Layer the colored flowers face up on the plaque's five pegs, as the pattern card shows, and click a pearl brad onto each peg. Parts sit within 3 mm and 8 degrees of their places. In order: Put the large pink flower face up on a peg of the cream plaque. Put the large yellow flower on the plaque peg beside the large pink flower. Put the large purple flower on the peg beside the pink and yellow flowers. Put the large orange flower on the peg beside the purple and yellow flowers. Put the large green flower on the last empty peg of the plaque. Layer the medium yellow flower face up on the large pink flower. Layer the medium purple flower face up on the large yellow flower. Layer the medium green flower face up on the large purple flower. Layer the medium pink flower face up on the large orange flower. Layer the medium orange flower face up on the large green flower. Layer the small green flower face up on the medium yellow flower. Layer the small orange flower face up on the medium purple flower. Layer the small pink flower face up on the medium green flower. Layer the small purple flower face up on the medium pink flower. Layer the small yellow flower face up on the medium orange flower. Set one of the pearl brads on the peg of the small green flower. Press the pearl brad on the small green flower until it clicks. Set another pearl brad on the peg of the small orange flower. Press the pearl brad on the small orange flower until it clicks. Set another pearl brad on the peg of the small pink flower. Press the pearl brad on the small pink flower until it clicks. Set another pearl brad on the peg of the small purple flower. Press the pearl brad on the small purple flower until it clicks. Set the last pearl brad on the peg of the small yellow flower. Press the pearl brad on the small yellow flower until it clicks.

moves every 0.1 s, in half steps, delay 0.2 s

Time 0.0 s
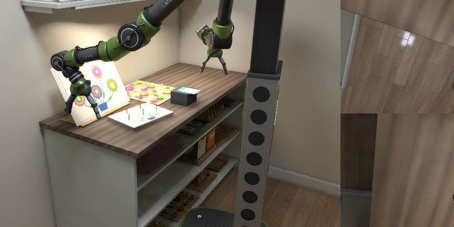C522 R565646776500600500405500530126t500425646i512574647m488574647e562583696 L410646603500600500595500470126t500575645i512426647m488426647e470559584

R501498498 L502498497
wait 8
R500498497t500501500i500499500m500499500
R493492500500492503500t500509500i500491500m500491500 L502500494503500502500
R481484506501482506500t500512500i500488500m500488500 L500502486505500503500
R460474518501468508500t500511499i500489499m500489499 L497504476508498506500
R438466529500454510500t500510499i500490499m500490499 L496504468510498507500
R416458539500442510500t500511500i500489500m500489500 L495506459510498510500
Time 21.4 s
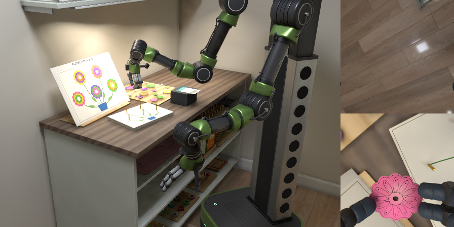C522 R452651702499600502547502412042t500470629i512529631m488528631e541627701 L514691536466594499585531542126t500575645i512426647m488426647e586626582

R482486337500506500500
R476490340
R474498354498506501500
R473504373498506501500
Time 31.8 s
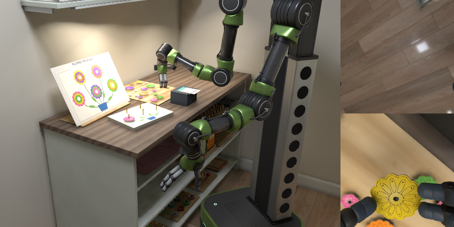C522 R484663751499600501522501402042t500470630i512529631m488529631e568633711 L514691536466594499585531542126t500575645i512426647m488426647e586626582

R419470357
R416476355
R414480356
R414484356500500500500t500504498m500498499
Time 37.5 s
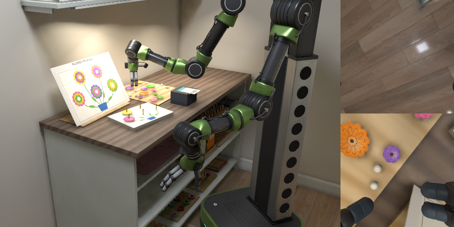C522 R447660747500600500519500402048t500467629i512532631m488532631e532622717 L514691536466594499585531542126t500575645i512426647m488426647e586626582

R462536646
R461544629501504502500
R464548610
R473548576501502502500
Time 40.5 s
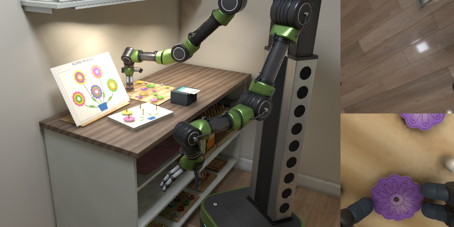C522 R436679786500600500515500401048t500467629i512532631m488532631e517608734 L514691537466594498585531542126t500575645i512426647m488426647e586626582

Rt500504500i500496500m500496500
Rt500505500i500495500m500495500
Ri500495500m500495500
Rt500501500i500499500m500499500
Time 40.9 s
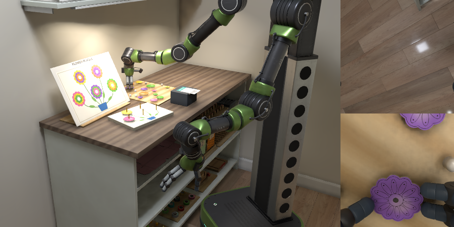C522 R436679786500600500515500401044t500469629i512530631m488530631e517608734 L514691537466594498585531542126t500575645i512426647m488426647e586626582

R502498499t500503498i500498499m500499499
Rt500506497i500497498m500497498
hold
Rt500505499i500497499
hold
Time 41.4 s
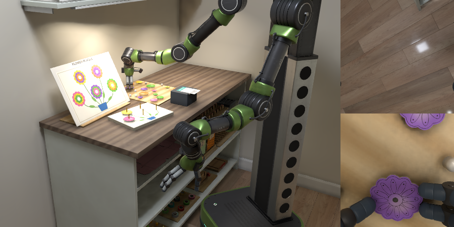C522 R436679786500600500515500401042t500470629i512529630m488529630e517608734 L514691537466594498585531542126t500575645i512426647m488426647e586626582

hold
R505480495502496499500
R506462486502492499500
R515448456502484499500
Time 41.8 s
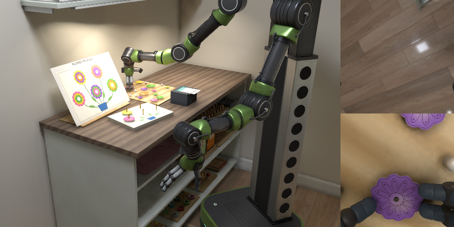C522 R436679786500600500515500401042t500470629i512529630m488529630e517608734 L514691537466594498585531542126t500575645i512426647m488426647e586626582

R524444423500476500500
R535448387500472500500
R540450366500470500500
R542456353502472499500
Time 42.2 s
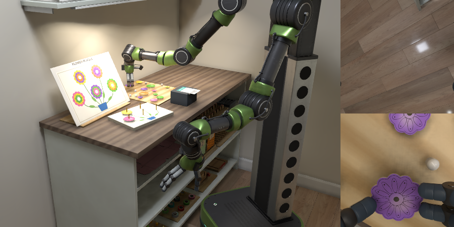C522 R438671778500600500525501403042t500470629i512529630m488529630e525616728 L514691537466594498585531542126t500575645i512426647m488426647e586626582

R543462349500472500500
R543466347500474500500
R542470345500476500500
R540474346499476498500
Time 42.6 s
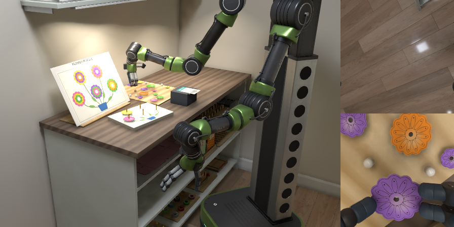C522 R445664754499600502540502408042t500470629i512529630m488529630e537625717 L514691536466594499585531542126t500575645i512426647m488426647e586626582

R540478344499478498500
R538480344499478498500
R538482344500478500500
R538486344498478501500
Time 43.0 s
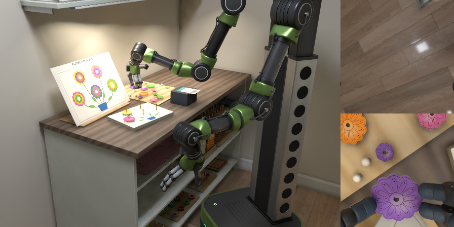C522 R451660729499600502552502415042t500470629i512529630m488529630e545629709 L514691536466594499585531542126t500575645i512426647m488426647e586626582

R538488344498478501500
R538492344498480501500
R536494347500480500500
R533498356500482500500
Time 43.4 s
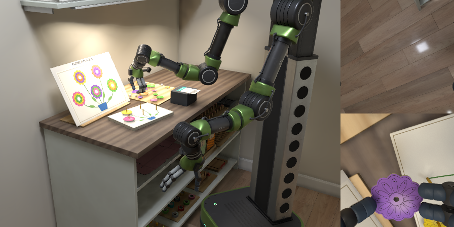C522 R457658703498600502563503422042t500470629i512529630m488529630e550630702 L514691536466594499585531542126t500575645i512426647m488426647e586626582

R527502374500482500500
R521506403500484500500
R516508431498486501500
R510506462
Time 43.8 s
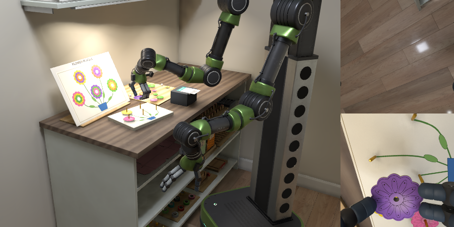C522 R462657679498600503571503429042t500470629i512529630m488529630e551630697 L514691536466594499585531542126t500575645i512426647m488426647e586626582

hold
hold
R500500500
hold
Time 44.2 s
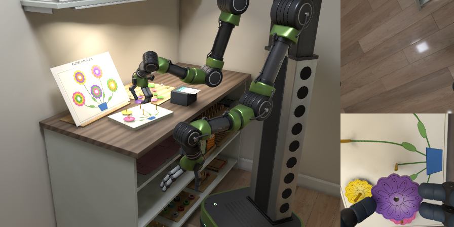C522 R464659672498600502574503433042t500470629i512529630m488529630e552630696 L514691536466594499585531542126t500575645i512426647m488426647e586626582

hold
R510514512
R519528524
R522538527502500499500
R517534522
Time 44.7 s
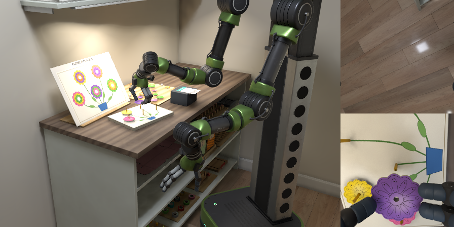C522 R465661673498600502574503433042t500470629i512529630m488529630e553630697 L514691536466594499585531542126t500575645i512426647m488426647e586626582

R510528512
R504522505
R502520501
R502520501
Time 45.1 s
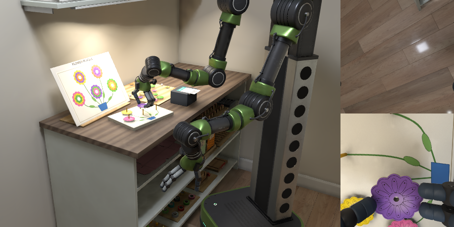C522 R467666676498600503574503433042t500470629i512529630m488529630e557631699 L514691536466594499585531542126t500575645i512426647m488426647e586626582

R502528501
R502538501
R502542501
R502538501
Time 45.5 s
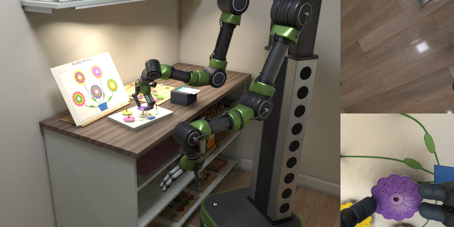C522 R467670676498600503574503433042t500470629i512529630m488529630e558632699 L514691536466594499585531542126t500575645i512426647m488426647e586626582

R501524502
R501512502
hold
hold
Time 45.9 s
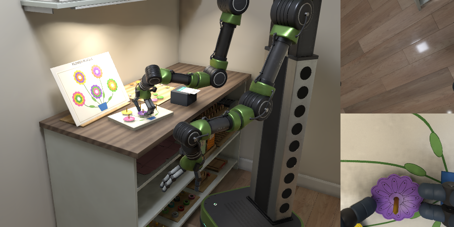C522 R467676676498600503574503433042t500470629i512529630m488529630e558632700 L514691536466594499585531542126t500575645i512426647m488426647e586626582

hold
R502498499
hold
Rt500503499i500498500m500498500
R501496502501502502500t500501500i500499500m500499500
R501494502t500498500i500502500m500502500
R501490502t500497500
R502480501i500502500m500502500
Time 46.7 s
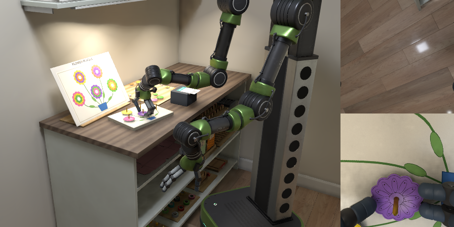C522 R467676676498600503574504432042t500470629i512529630m488529630e558632700 L514691536466594499585531542126t500575645i512426647m488426647e586626582

R502464501
R498444515498502501500i500501500
R492430540498508499500
R487428578498512499500
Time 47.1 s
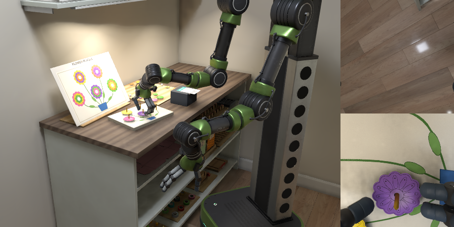C522 R467672676497600503573504432047t500467629i512531630m488531630e558632699 L514691536466594499585531542126t500575645i512426647m488426647e586626582

R483440617499514498500
R482456646499512498500
R482470661499510498500
R483482664
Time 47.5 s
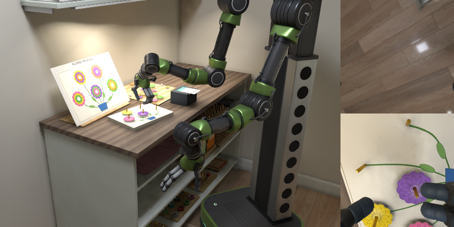C522 R464661689498600502569503428047t500467629i512532630m488531630e556631702 L514691536466594499585531542126t500575645i512426647m488426647e586626582

R486492666
R490502667500500500500
R492512666500498500500
R496522665500494500500
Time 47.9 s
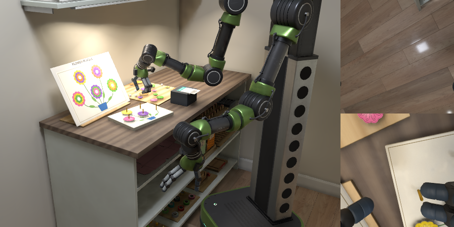C522 R461658716499600501566501425047t500467629i512532630m488531630e555631708 L514691536466594499585531542126t500575645i512426647m488426647e586626582

R497532663500490500500
R501544651500488500500
R503554632500486500500
R505558600502486499500
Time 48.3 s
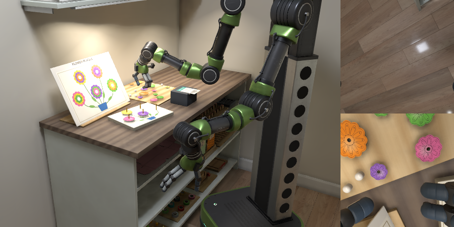C522 R460662744500600500569500428047t500467629i512532630m488531630e553631714 L514691536466594499585531542126t500575645i512426647m488426647e586626582

R506556565502488499500
R504542536502492501500
R502524516501496502500
hold
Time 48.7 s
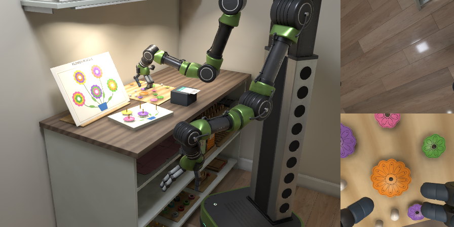C522 R460672760501600500574500433047t500467629i512532630m488531630e553630718 L514691537466594499585531542126t500575645i512426647m488426647e586626582

R502500499
hold
hold
R502514499
R501528498
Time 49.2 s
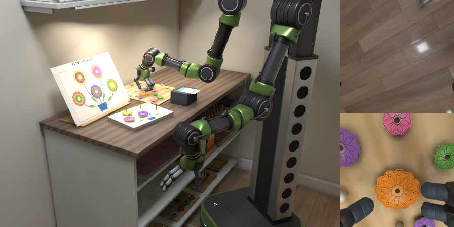C522 R460674761500600500575500434047t500467629i512532630m488531630e553631718 L514691536466594499585531542126t500575645i512426647m488426647e586626582

R503532497
R503522497
R502510499
hold
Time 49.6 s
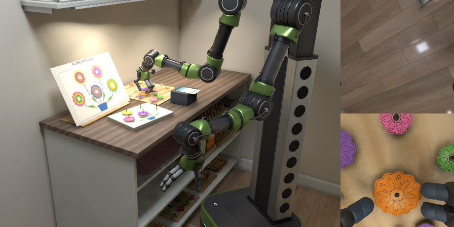C522 R460678761500600500575500434047t500467629i512532630m488531630e554631717 L514691537466594499585531542126t500575645i512426647m488426647e586626582

hold
hold
Rt500504500i500496500m500496500
Rt500505500i500495500m500495500
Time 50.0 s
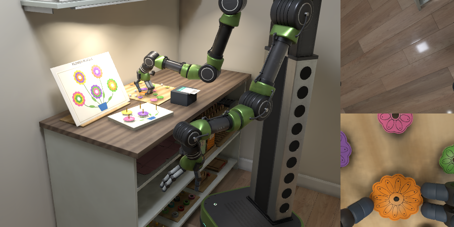C522 R460679761500600500575500434047t500467629i512532630m488531630e554631717 L514691536466594499585531542126t500575645i512426647m488426647e586626582

Rt500505500i500495500
Rt500501500i500499500m500499500
Rt500503498i500498499m500498499
Rt500505498i500497499m500497499
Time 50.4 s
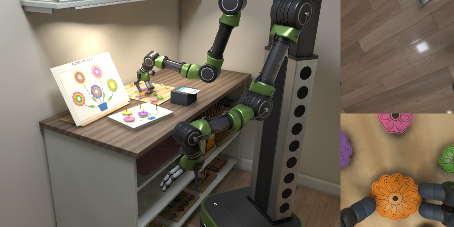C522 R460679761500600500575500434043t500470630i512529631m488529631e554631717 L514691536466594499585531542126t500575645i512426647m488426647e586626582

Rt500506498i500496499m500496499
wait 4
R502500501
hold
hold
R502484499500498500500
R500464494500496500500
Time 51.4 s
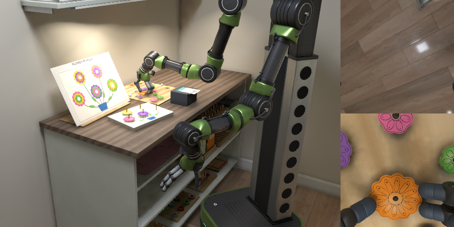C522 R460679761500600500575500434043t500470629i512530631m488529631e554631717 L514691536466594499585531542126t500575645i512426647m488426647e586626582

R493442469500492500500
R487432439501490502500
R484432405501488502500
R484438384501488502500
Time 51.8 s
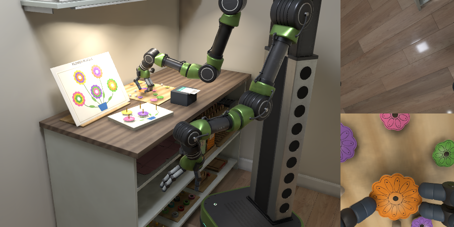C522 R459671757500600500577500437043t500470629i512530631m488529631e553631717 L514691537466594498585531542126t500575645i512426647m488426647e586626582

R488446366500488500500
R490454360500488500500
R495462356500490500500
R499470355500492500500
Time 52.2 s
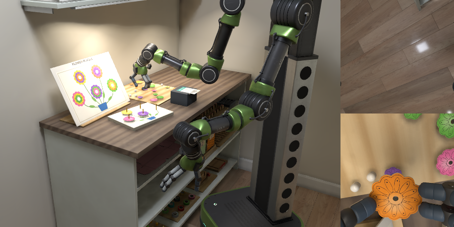C522 R457662736499600501582502442043t500470629i512530631m488529631e554631712 L514691536466594499585531542126t500575645i512426647m488426647e586626582

R505478353500492500500
R507486355
R510492364501496502500
R512498380499496502500
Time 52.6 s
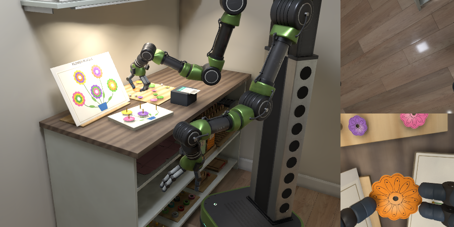C522 R457658712499600502584502446043t500470629i512530631m488529631e554631707 L514691536466594499585531542126t500575645i512426647m488426647e586626582

R512502407
R511508435
R507506465
R504504484
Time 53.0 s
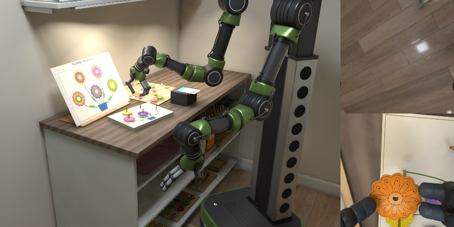C522 R459658695497600502585503448043t500470629i512530631m488529631e555631703 L514691536466594499585531542126t500575645i512426647m488426647e586626582

hold
hold
hold
R510514512
R515528523
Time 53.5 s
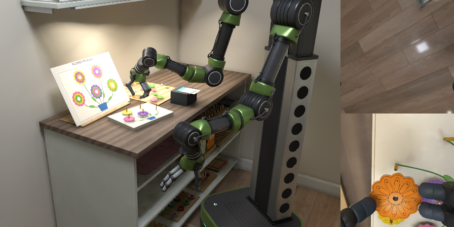C522 R459659692498600501585503448043t500470629i512530631m488529631e555631703 L514691536466594499585531542126t500575645i512426647m488426647e586626582

R518536528499500498500
R515532523
R508524514
R505522505
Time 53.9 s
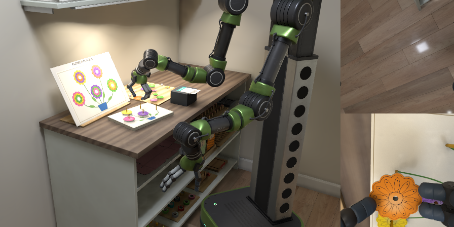C522 R461663695498600501585502448043t500470629i512530631m488529631e558632704 L514691536466594499585531542126t500575645i512426647m488426647e586626582

R502518501
R502520501
R502528501
R502538501
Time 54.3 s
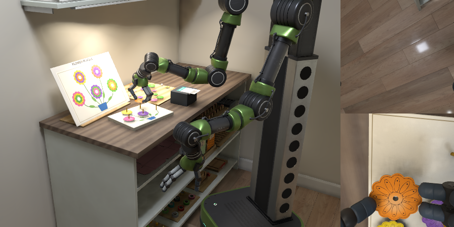C522 R461667696499600501585502448043t500470629i512530631m488529631e559632705 L514691536466594499585531542126t500575645i512426647m488426647e586626582

R502542501
R500538500
R500526500
hold
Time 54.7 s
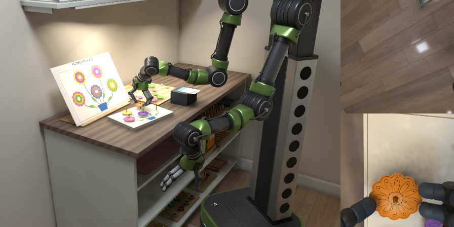C522 R462673697499600501585502448043t500470629i512530631m488529631e561633705 L514691536466594499585531542126t500575645i512426647m488426647e586626582

R502502501
hold
hold
hold
hold
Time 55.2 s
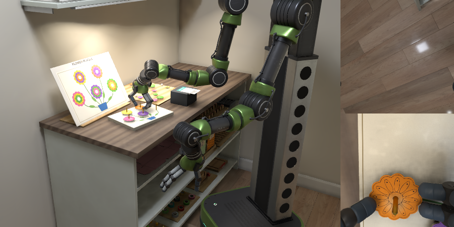C522 R461676697499600501585502448043t500470629i512530631m488529631e561633705 L514691536466594499585531542126t500575645i512426647m488426647e586626582

R501498502
Rt500505499i500495498m500495498
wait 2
Rt500503499i500498499m500498499
R501496502t500500499i500500501m500500501
R501492502t500498499i500502500m500502500
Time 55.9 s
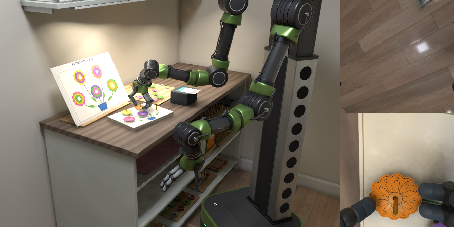C522 R461676697499600501585502448043t500470630i512529631m488529631e561633705 L514691536466594499585531542126t500575645i512426647m488426647e586626582

R500486500t500497500i500503500m500503500
R502472499
R503454503i500501500
R503432524500506500500
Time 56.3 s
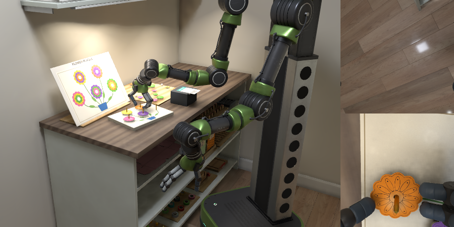C522 R461674697498600501585502448047t500468629i512532631m488531631e561633705 L514691536466594499585531542126t500575645i512426647m488426647e586626582

R504420553500514500500
R508430595500522500500
R511450630499528498500
R512474654499528498500
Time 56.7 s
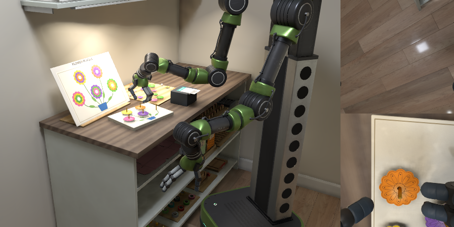C522 R461664701498600501583502444048t500467629i512532631m488532631e559632706 L514691536466594499585531542126t500575645i512426647m488426647e586626582

R513488665500528500500
R514500669500526500500
R513506667500524500500
R513512667502524499500
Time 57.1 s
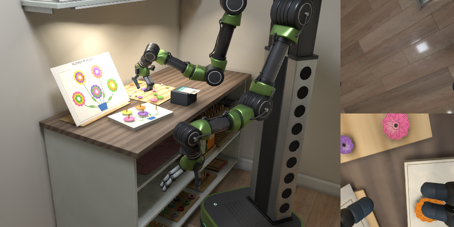C522 R463659726499600500573501432048t500467629i512532631m488532631e558632710 L514691536466594499585531542126t500575645i512426647m488426647e586626582

R513516665502524499500
R513520667502524499500
R513524665500522500500
R513528665500522500500
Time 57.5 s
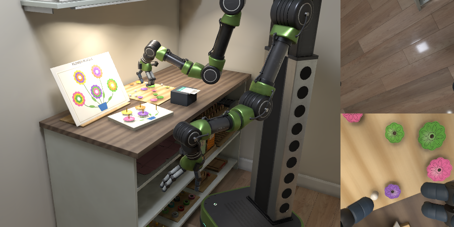C522 R465661754500600500563500422048t500467629i512532631m488532631e554631716 L514691536466594499585531542126t500575645i512426647m488426647e586626582

R513534660502522499500
R513538646502522499500
R513540627502520501500
R507538593501518502500
